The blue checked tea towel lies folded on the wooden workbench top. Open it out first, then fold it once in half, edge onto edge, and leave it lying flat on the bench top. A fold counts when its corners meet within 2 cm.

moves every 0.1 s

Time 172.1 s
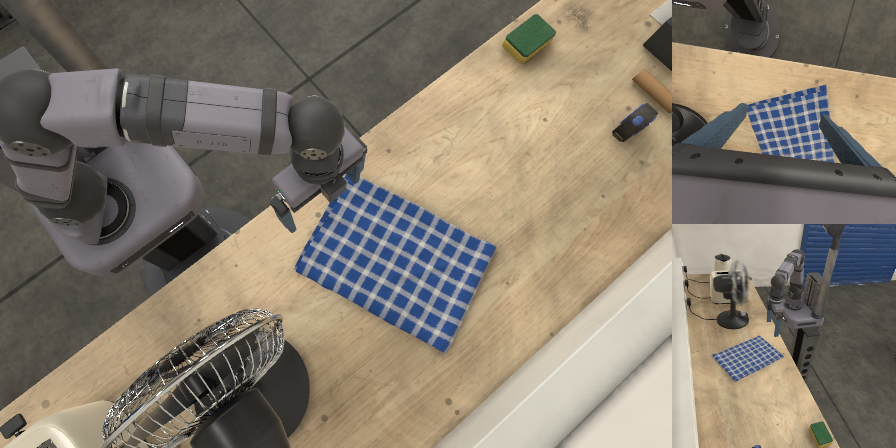C575 R491698312499600500578501563128e415618313

hold
R501501499500498500500
R503501498500494499500
R505502497500489499500
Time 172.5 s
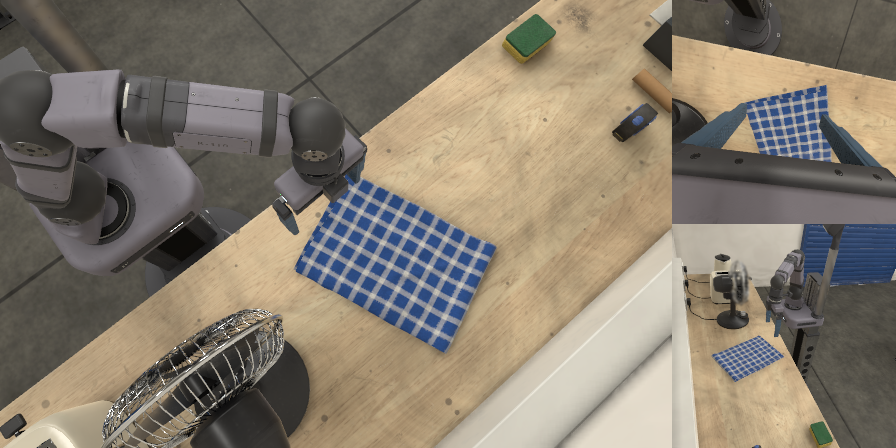C575 R491698311500600500575500566128e416618313

R507503497500485498500
R509504496500482498500
R509504495500481498500
R509504495500482498500
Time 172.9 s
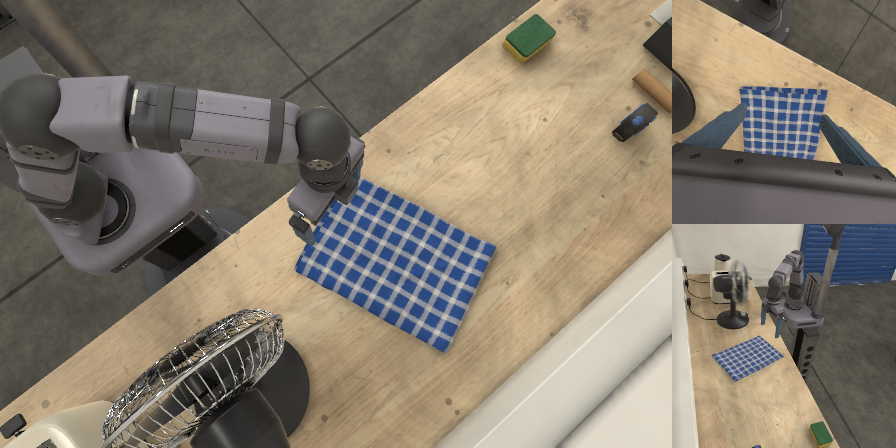C575 R495700309503600501553498585128e417619312

R509504495499482497500
R509504495499482497500
R508504495500482498500
R509504495500481498500
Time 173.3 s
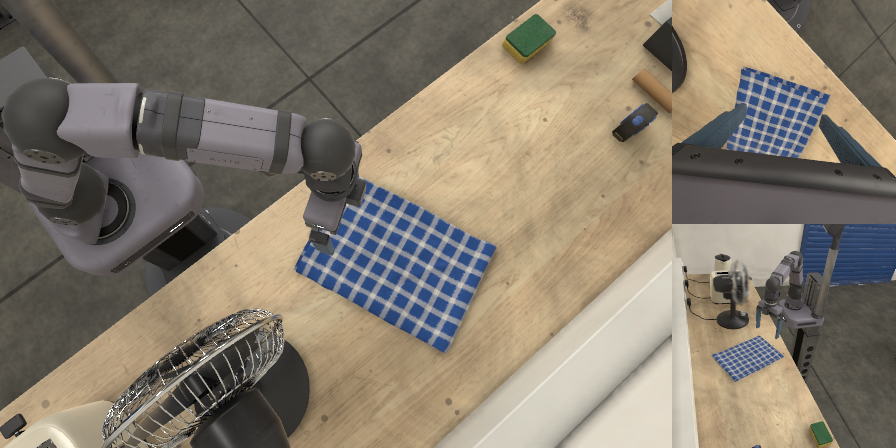C575 R499702307506600502528497596128e419620311

R509504494500481497500
R509504495500482497500
R509504495499482498500
R509504495499482498500
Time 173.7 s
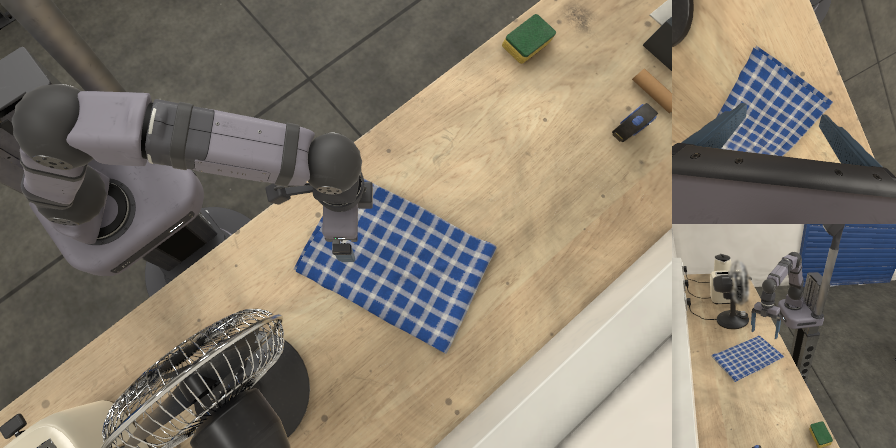C575 R502703305509600503504497600128e421621310

R509504495500482498500
R508503495500482498500
R508503495500482497500
R509504496500482497500
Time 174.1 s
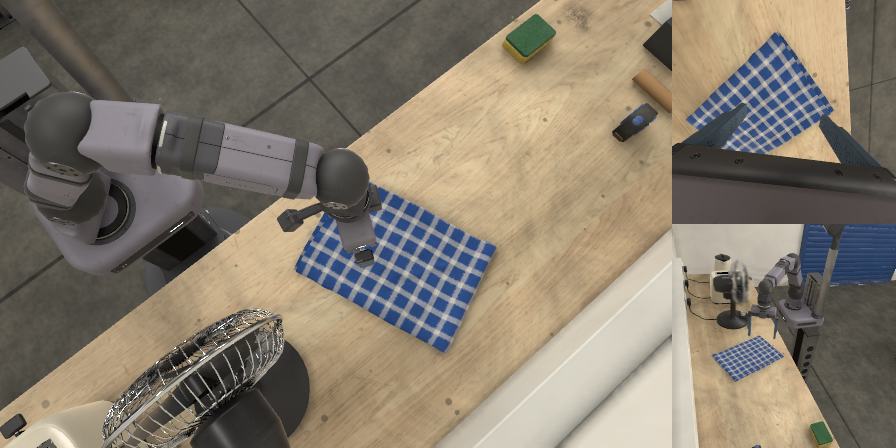C575 R506705303511599506473497596128e424622309

R509504495499481498500
R509504495499481498500
R509504495500482498500
R509504495500482497500
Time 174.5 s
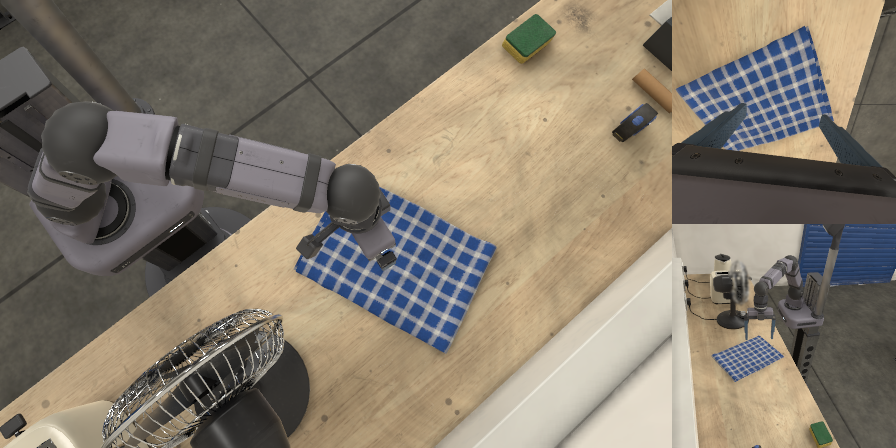C575 R510707300512599509447498585128e427625307

R509505495500482497500
R510506495501482498500
R510508495501482498500
R510509494502482498500
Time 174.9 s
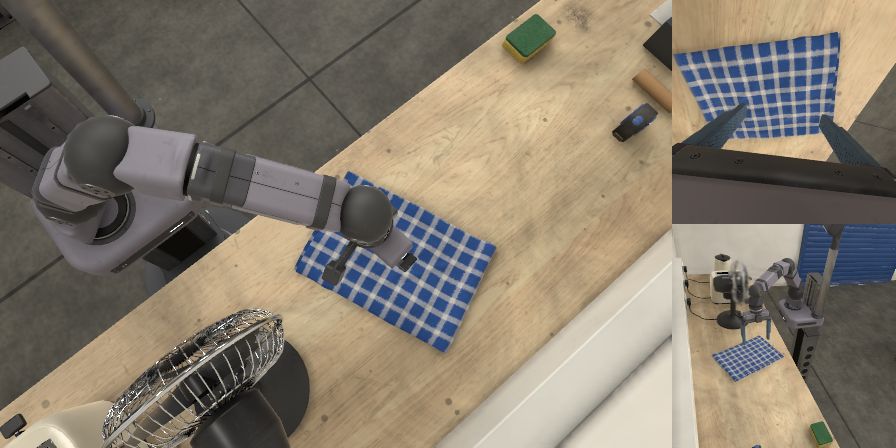C575 R514709298512598513428499569128e432628304

R511510494502481498500
R512511494502481499500
R511511494502482499500
R511511494503482498500
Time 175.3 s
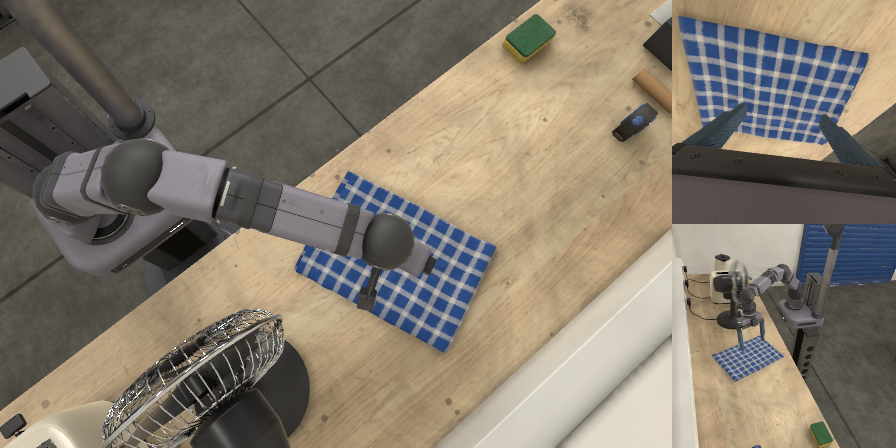C575 R520714296509597521410499543128e439635301

R511511495503482498500
R511511494502482499500
R512511495502483499500
R509513496502486498500
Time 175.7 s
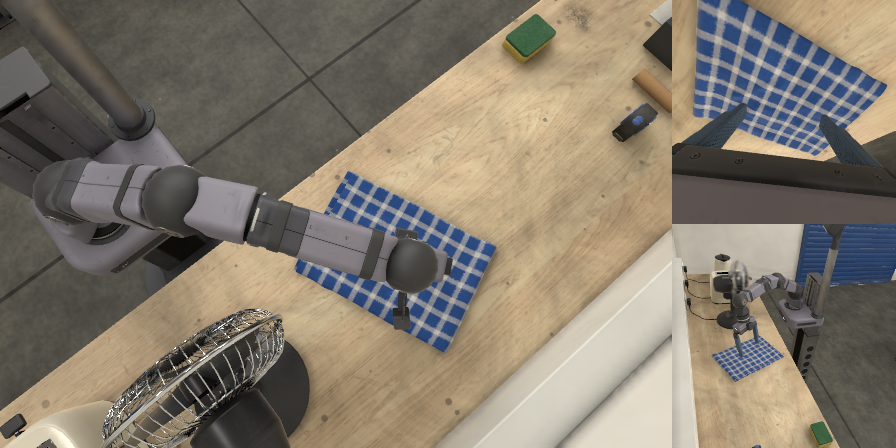C575 R524719293504596526402499518128e447646296

R505517497501491499500
R503518498501496499500
R502518499
R500513500500500500500
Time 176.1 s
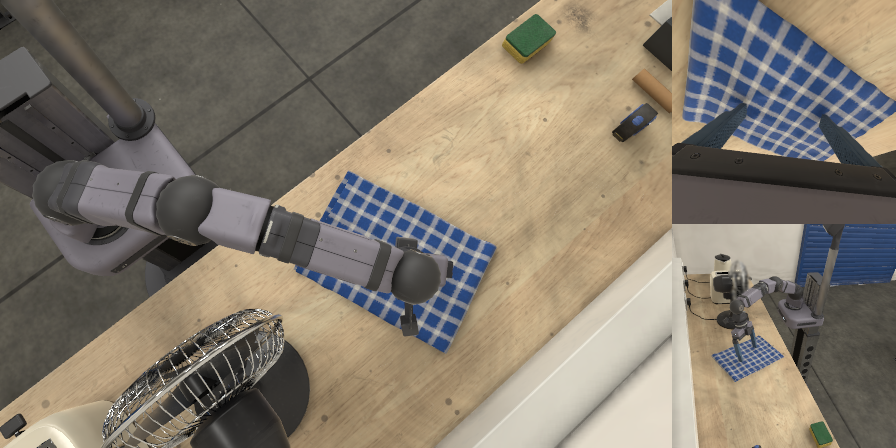C575 R525727293503596528401500512128e450651295

R500505500
hold
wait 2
R500501500
R500503500
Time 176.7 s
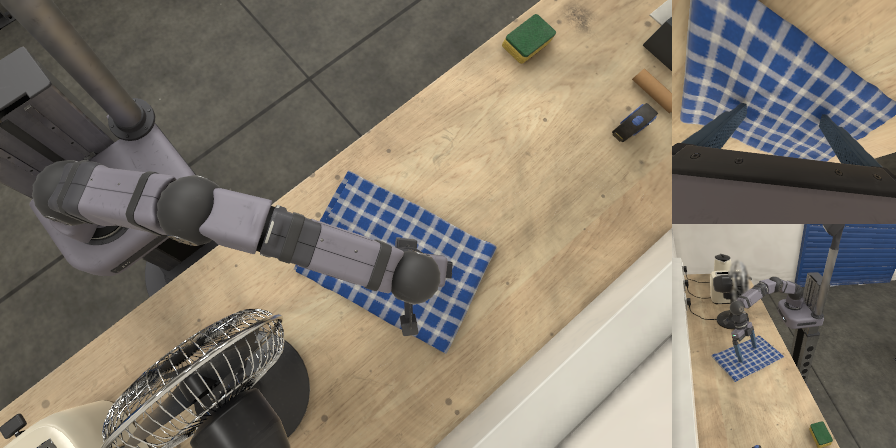C575 R525727293503596527401500512128e450652295

R500504500
R500505500
R500505500
R500504500
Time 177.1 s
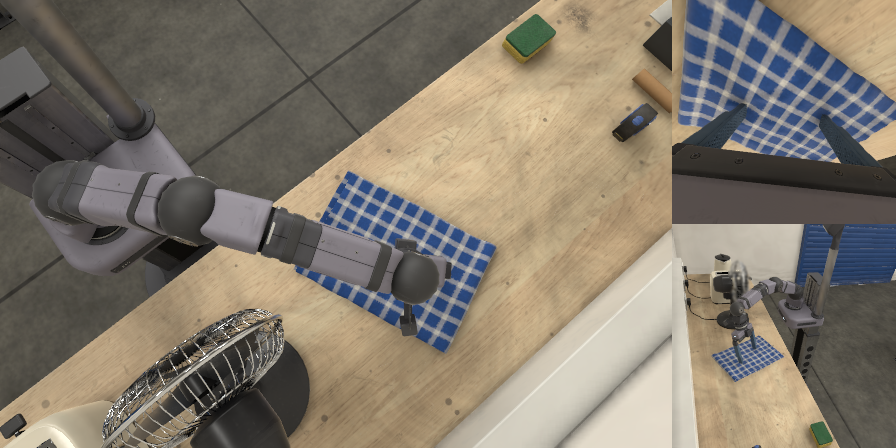C575 R525729293503596527401500512128e450652295

R500505500
hold
hold
R500505500500501500500
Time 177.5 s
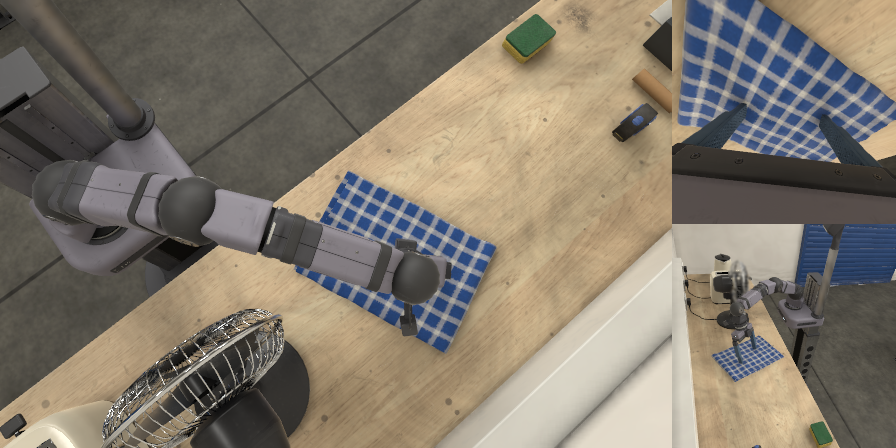C575 R525729293503596527401500512128e451652295

R502505502500504499500
R504505503501507499500
R506505505501511499500
R507505506501513499500
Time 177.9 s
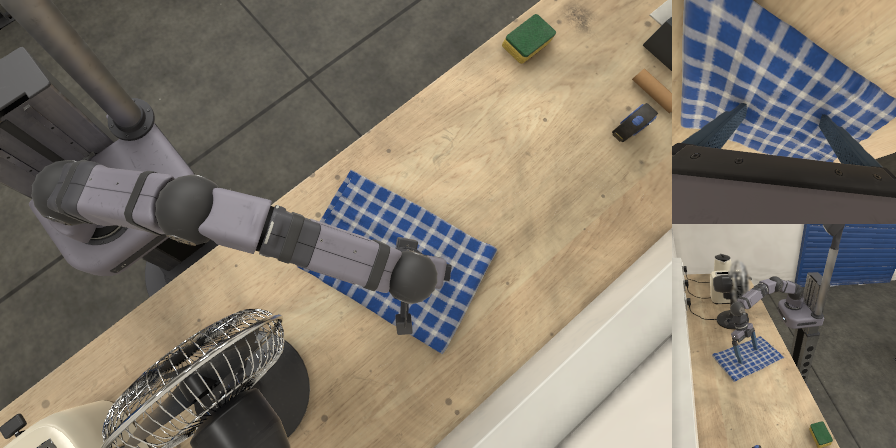C575 R526729293506596528402499521128e450651295

R508505507501514498500
R508506507502514498500
R508506507502514498500
R508506508501514498500
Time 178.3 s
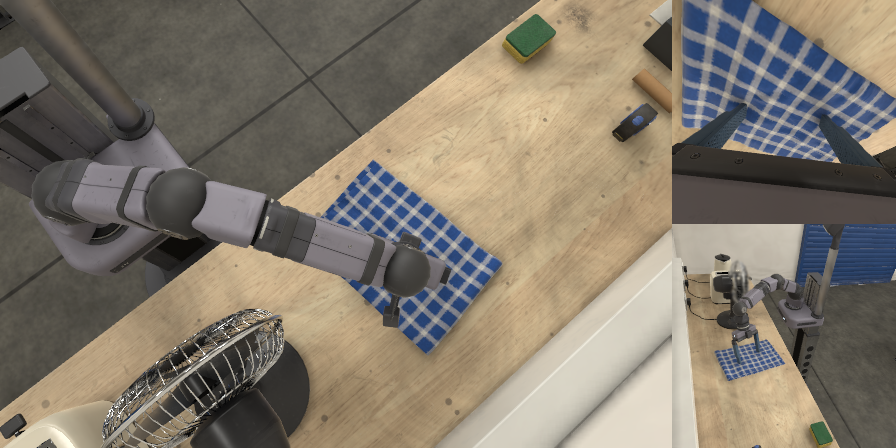C575 R528729296512595528408500540128e448648296

R509506508501514498500
R509506507501514498500
R508505507501514498500
R508505507501514498500
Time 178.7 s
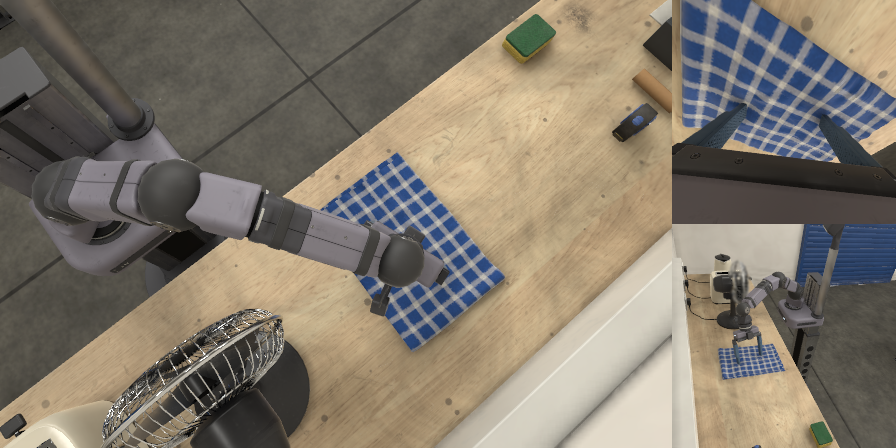C575 R531729298518595527418500557128e446644298

R509505507501514498500
R508506507501514498500
R508506507501514498500
R508505508500514498500
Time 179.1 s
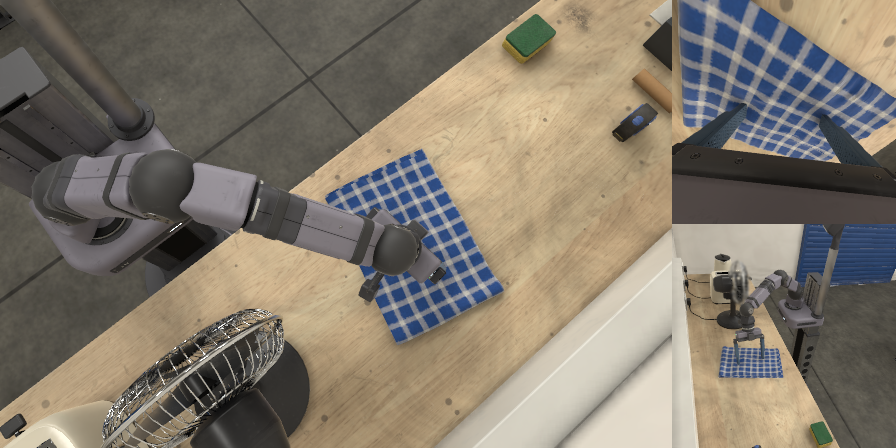C575 R534729301525594524431500572128e445642300

R509505508500514498500
R509506509501514498500
R510506510501514498500
R511506512500513498500
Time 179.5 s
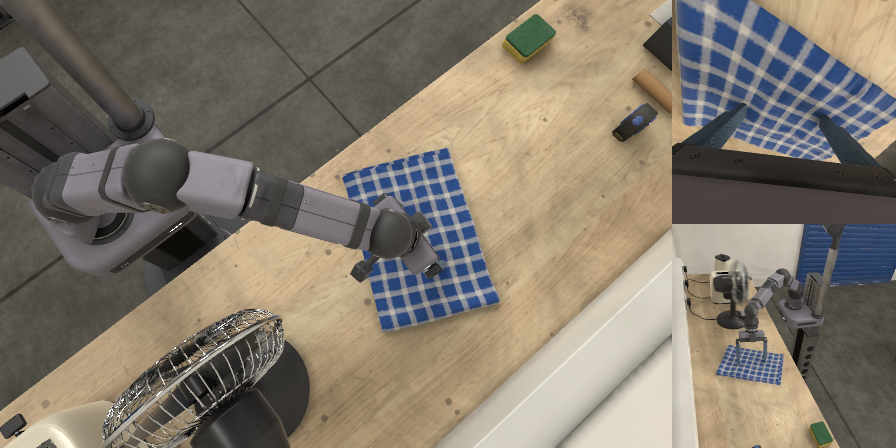C575 R537729304531593520447500585128e444640303

R512506514500513498500
R512506515501514498500
R513506515501514497500
R513506516500513497500
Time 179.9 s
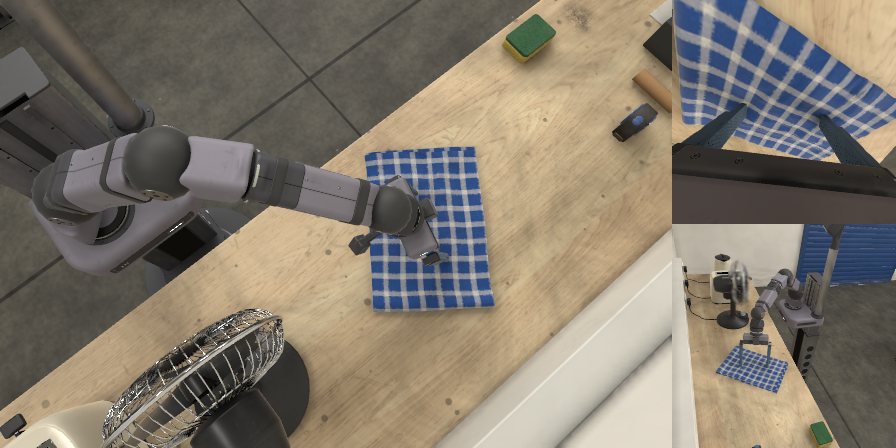C575 R542729309538591514465500593128e444639307

R512506517500513498500
R513506516501513498500
R513506516500514498500
R513506517500514498500
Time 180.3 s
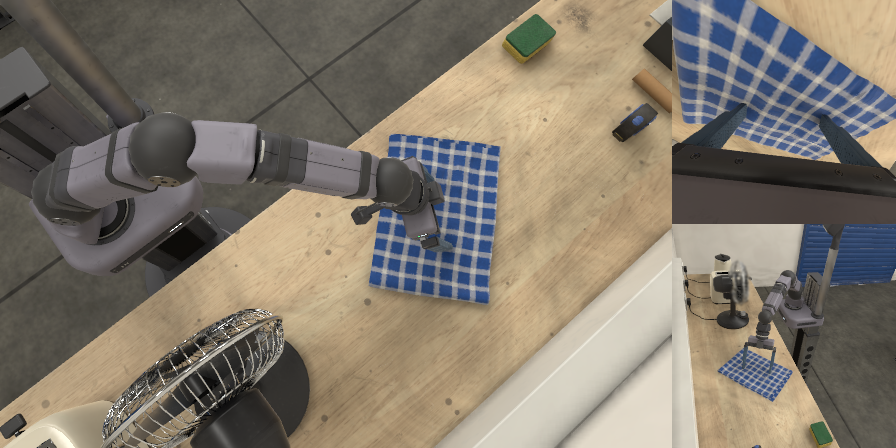C575 R547729315543590508481500598128e445640312

R515506520500513497500
R517506522500512497500
R517505524500512497500
R517506525500511496500
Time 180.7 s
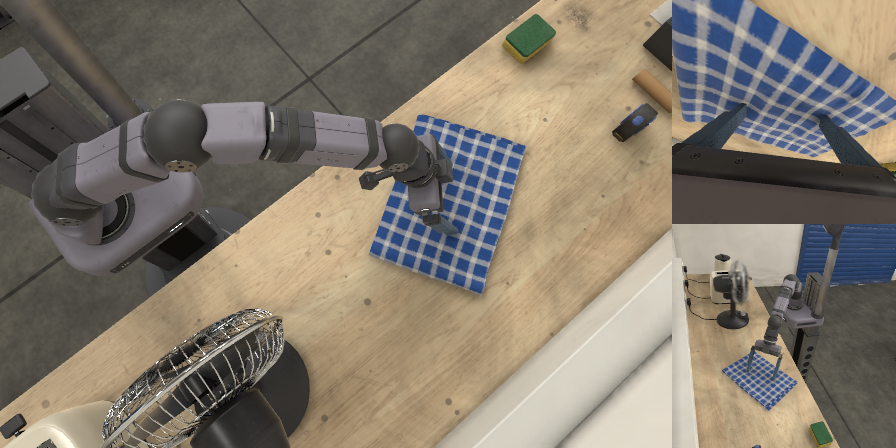C575 R553729323548588500499500600128e448644319

R517506526500510496500
R517506526500509497500
R517506525500508497500
R516505523500507497500
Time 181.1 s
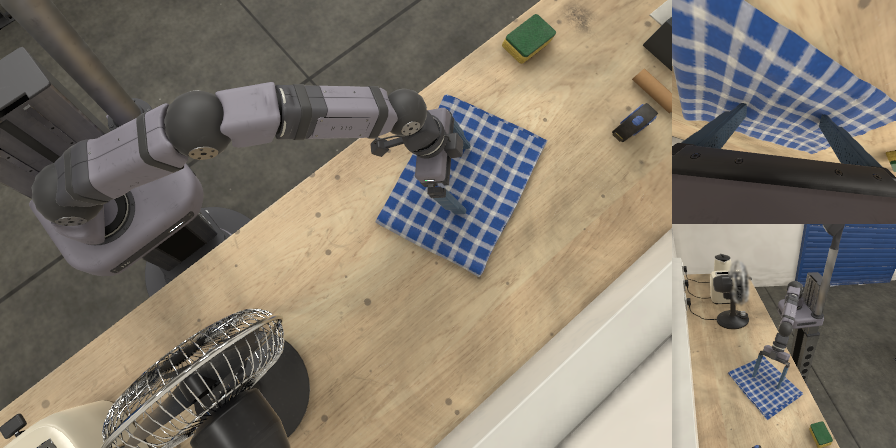C575 R562728334553585492515500599128e451651326

R512506519500506498500
R509506514500504498500
R505506508
hold
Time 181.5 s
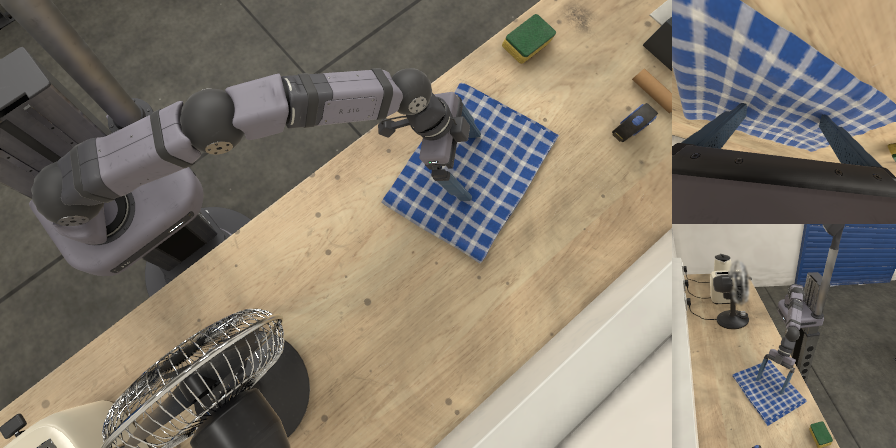C575 R566728339555583488521500598128e454657330

hold
R501500500500500500460
R501493501499499501490
R501486502497495501490
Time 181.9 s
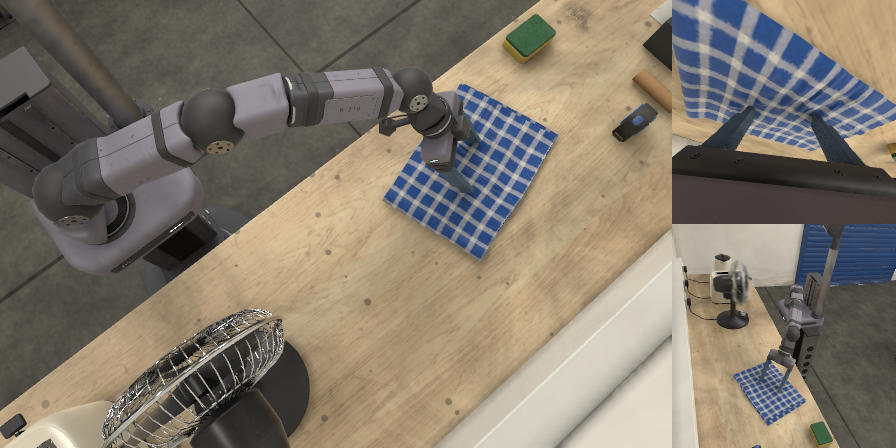C575 R566727340554583487521501598101e454658330

R502484505492486500460
R504485507486477499500
R506489508483473500500
R506490508481472500500
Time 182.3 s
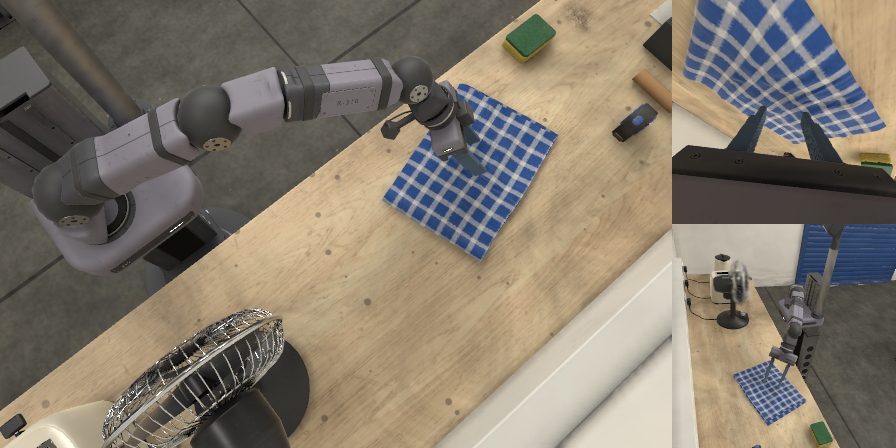C575 R567721342558581489491519598061e453656331

R506491508481471500500
R506492509481472499500
R506495509481472499500
R506496509480472499500
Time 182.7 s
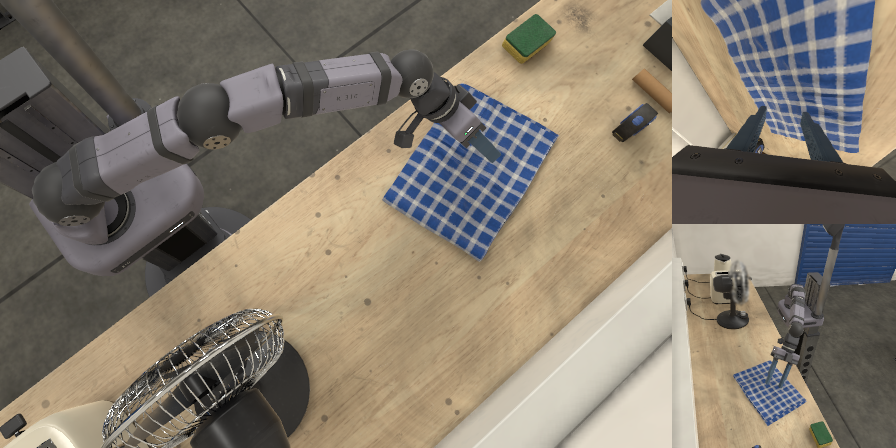C575 R570718345561578492457542580061e453656331

R506497508480473499500
R506498508480473498500
R506498508480473498500
R506498508479473498500
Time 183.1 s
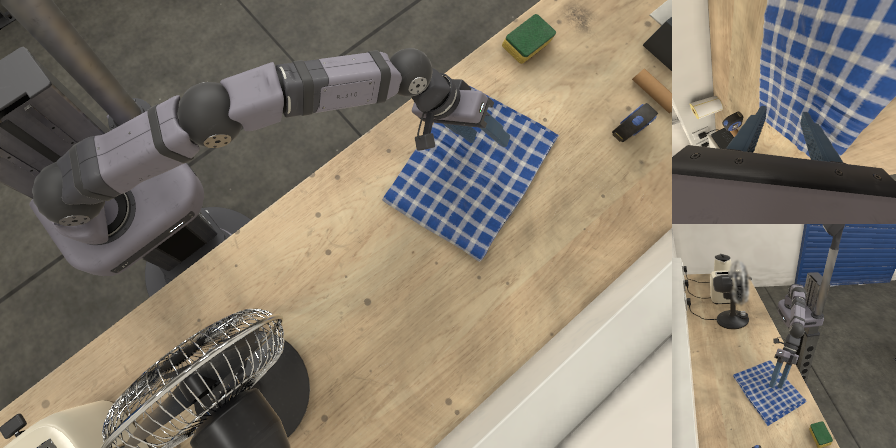C575 R573717349566575495431563535061e453656332

R505499508479473498500
R506500509479474497500
R506500508479474497500
R505502508478474497500
